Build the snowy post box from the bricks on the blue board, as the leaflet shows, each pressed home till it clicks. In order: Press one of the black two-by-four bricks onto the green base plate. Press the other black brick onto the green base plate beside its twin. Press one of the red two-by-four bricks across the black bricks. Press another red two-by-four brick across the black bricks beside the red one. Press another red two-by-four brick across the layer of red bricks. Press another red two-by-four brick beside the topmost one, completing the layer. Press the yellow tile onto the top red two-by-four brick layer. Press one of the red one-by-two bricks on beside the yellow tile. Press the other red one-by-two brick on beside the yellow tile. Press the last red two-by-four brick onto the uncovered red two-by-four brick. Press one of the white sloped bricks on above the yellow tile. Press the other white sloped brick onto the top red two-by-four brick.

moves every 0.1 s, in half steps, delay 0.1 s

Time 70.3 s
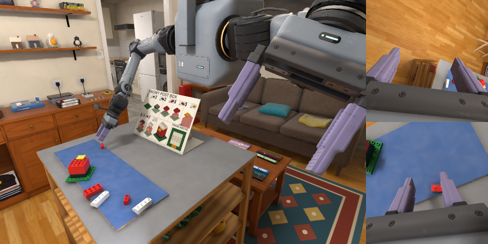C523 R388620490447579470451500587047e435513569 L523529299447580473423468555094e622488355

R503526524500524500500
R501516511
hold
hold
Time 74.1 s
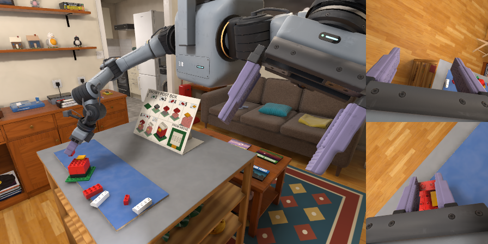C523 R378612438438579495492500600031e410536514 L523529299447580473423468555094e622488355

R503520499
R502514501
R504510501
hold
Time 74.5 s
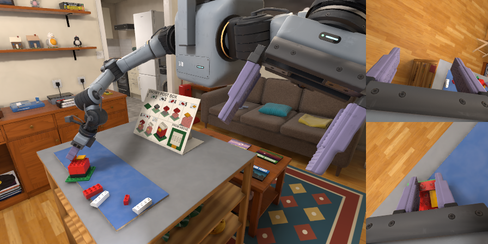C523 R378616438438578495491500600031e411536515 L523529299447580473423468555094e622488355

hold
hold
R500508500501500498500
R501514503
R503516503501500498500
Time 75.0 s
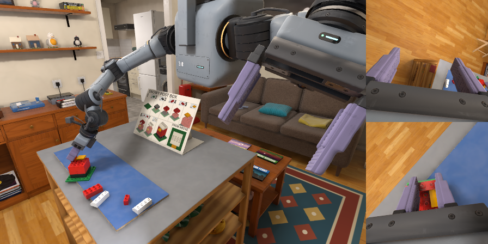C523 R378617438439579495491500600031e411537514 L523529299447580473423468555094e622488355

R503518503
hold
hold
R501510503501500498500
R500502500500500500513
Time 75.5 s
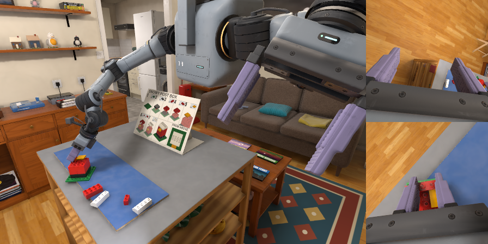C523 R378617438438579495491500600031e411537515 L522529299447580473423468555094e622488355

R500500500
hold
hold
hold
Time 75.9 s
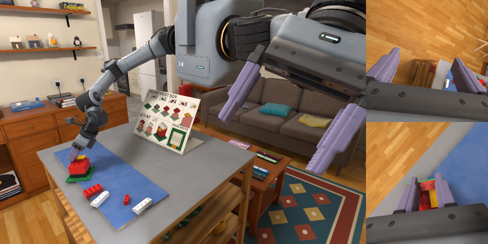C523 R378617438438579495491500600031e411537515 L523529299447580473423468555094e622488355

hold
R500496500
R501478498500498500500
R504460495500492500500
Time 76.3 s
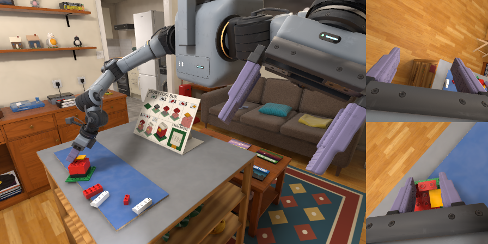C523 R378617438438579495491500600044e411537515 L523529299447580473423468555094e622488355

R523460482500480500500
R544470468500470500486
R555482459500464500500
R556490457500464500500
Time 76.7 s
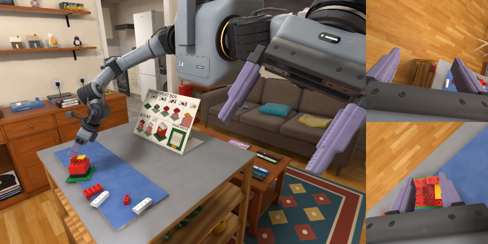C523 R385608433440579484474500597044e410533517 L523529299447580473423468555094e622488355

R557498460500464500500
R560500459500462500500
R560502459498462499500
R561504457498464499500e494486494
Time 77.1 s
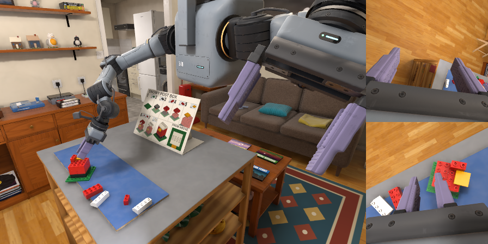C523 R397608425446579470451500587030e409532518 L523529299447580473423468555094e622488355

R560506459500464500500
R560508459500464500500
R561510461498464499500
R562510459498464499500
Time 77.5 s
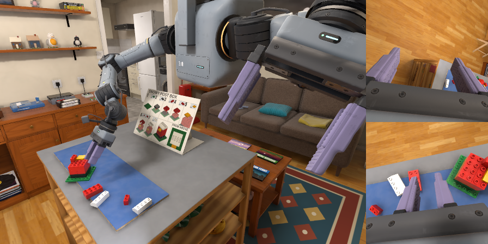C523 R410609416456579456429500570030e408530515 L523529299447580473423468555094e622488355

R562510459498462499500
R561512461498462499500
R561514463500464500500
R559516462500464500500
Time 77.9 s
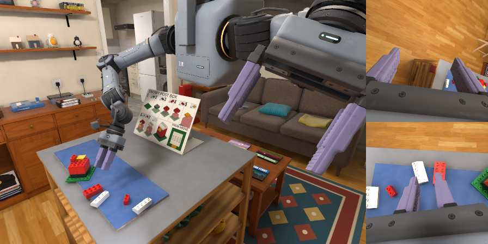C523 R424612407471578445412500547030e408531511 L523529299447580473423468555094e622488355

R561516461498464499500
R561518463498464499500e500504462
R560522465500464500500
R555524467500464500500
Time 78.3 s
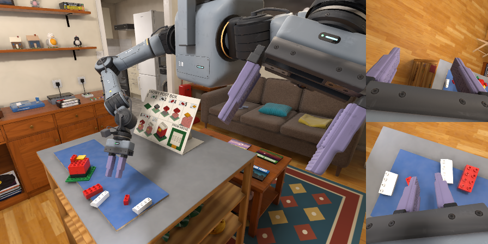C523 R438615398487578439402500521030e408532503 L523529299447580473423468555094e622488355

R544526476500470500500
R528526486500478500500
R513516494
hold
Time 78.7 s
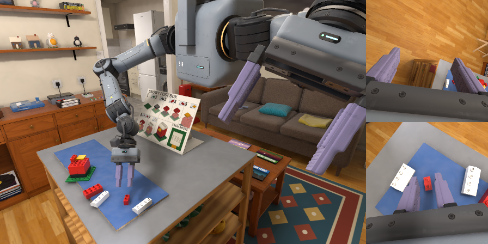C523 R447621393501578437400500498030e409534496 L523529299447580473423468555094e622488355

R500500500500500500500
hold
R499504497
R498530493
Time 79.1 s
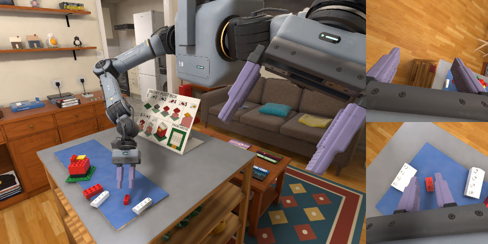C523 R448622393502578437400500497030e409535496 L523529299447580473423468555094e622488355

R500556487
R503550490
R499530497500502500470
R498514499
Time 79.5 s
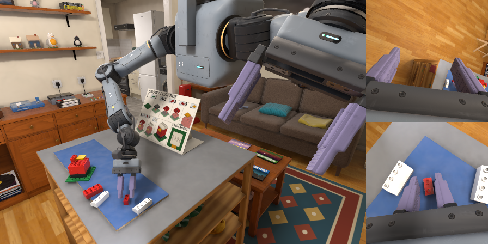C523 R447631391502578437400500497030e412540493 L523529299447580473423468555094e622488355

R500506500
R500502500
hold
hold
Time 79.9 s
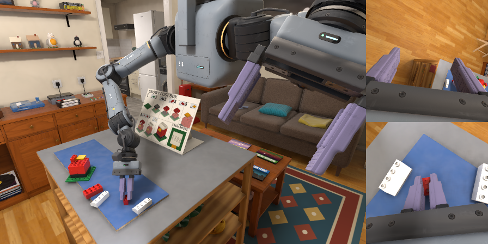C523 R447632391501578437400500498014e413541493 L523529299447580473423468555094e622488355

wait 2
R496478505
R488454511500498500500
R466442527
R448442544500498500500
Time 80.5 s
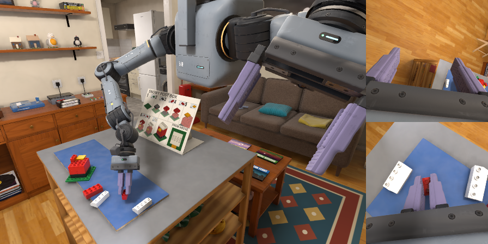C523 R445626392502578437400500497014e411538495 L523529299447580473423468555094e622488355

R435450557e478444573
R430458559500496500500e485444573
R428466560e493452573
R427472562e499458573
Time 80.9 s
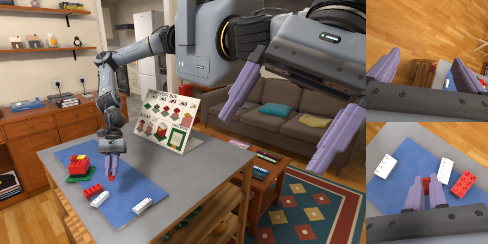C523 R428614407503578437400500495014e406523514 L523529299447580473423468555094e622488355

R424476564500498500500
R424478564500496500500
R424482564
R424486565501498498500
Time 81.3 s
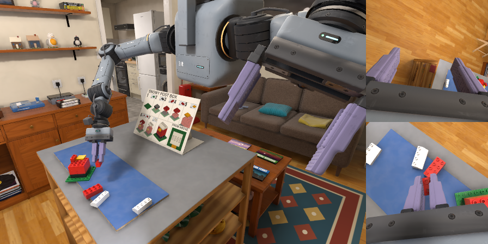C523 R414610419504578437400500494014e407517526 L523529299447580473423468555094e622488355

R424490565
R425492562500498500500
R439502552
R457508536500498500500e504492512
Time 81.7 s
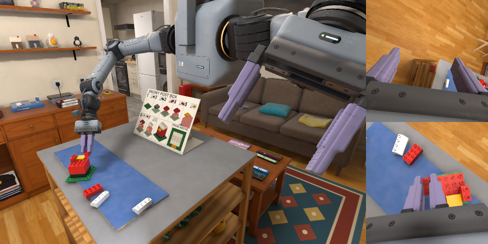C523 R397608433505578437400500492014e410513537 L523529299447580473423468555094e622488355

R479506518e499492502
R492502506
hold
hold
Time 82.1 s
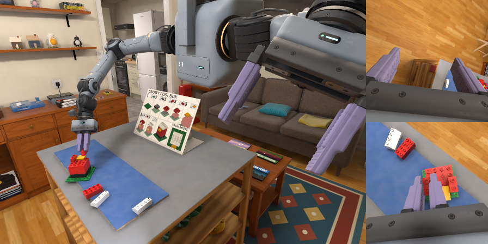C523 R393609437506578437400500491014e411512539 L523529299447580473423468555094e622488355

R500516500
R500530500
R500530500
R497522501
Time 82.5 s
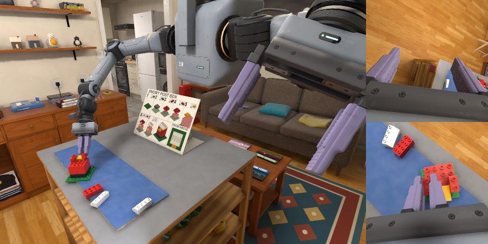C523 R393613437506578437400501491014e411513538 L523529299447580473423468555094e622488355

R497514501
R500508500
R500504500
hold
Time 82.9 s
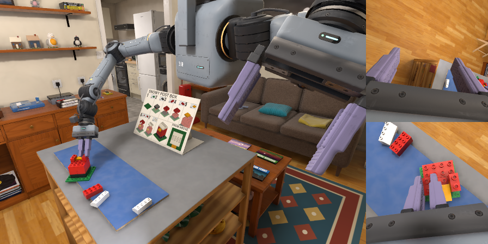C523 R392616437506578437400500492014e410515537 L523529299447580473423468555094e622488355

hold
R497502501
R497504501
R499508502
R501514503
R503518503504500501500
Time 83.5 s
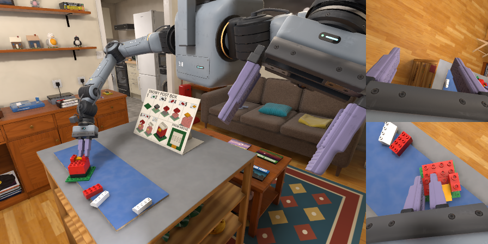C523 R392616437506577437400501491014e410515537 L523529299447580473423468555094e622488355

R504520506
hold
R504520506504502499500
hold
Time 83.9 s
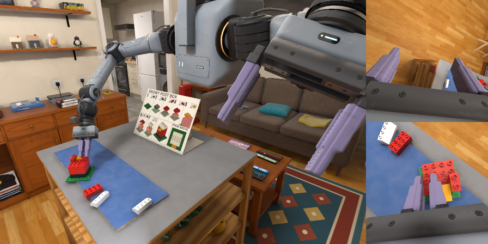C523 R392616437505578437400500491014e410516537 L522529299447580473423468555094e622488355

hold
R501512503503500499500
R500504500502500501513
R501502498
R501502498500500500500
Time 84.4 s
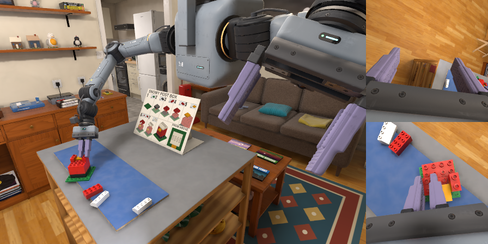C523 R392616437505578437400500491014e410516537 L523529299447580473423468555094e622488355

hold
hold
R500500500
R500494500
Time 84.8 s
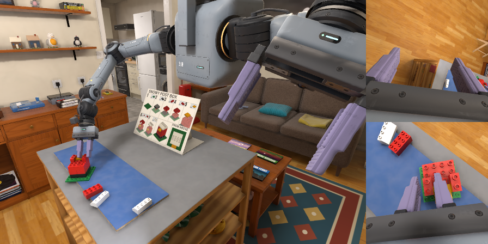C523 R392617437505578437400500491027e410516536 L523529299447580473423468555094e622488355

R501474498500496500500
R505456491500490500500
R519456468500478500500
R533472445500468500540
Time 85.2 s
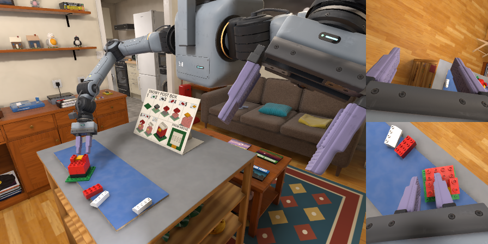C523 R393610435509578438401500486027e410513537 L523529299447580473423468555094e622488355

R540492431500462500540
R542508430500462500540
R542522430500462500540e479504405
R541530433500462500540
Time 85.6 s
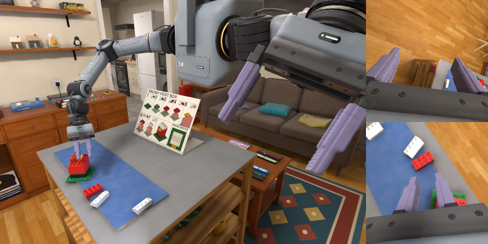C523 R402609421526578443409500458038e405513523 L523529299447580473423468555094e622488355

R538536437500462500532
R537542445500464500500
R528544459498468499500
R517538474500476500500
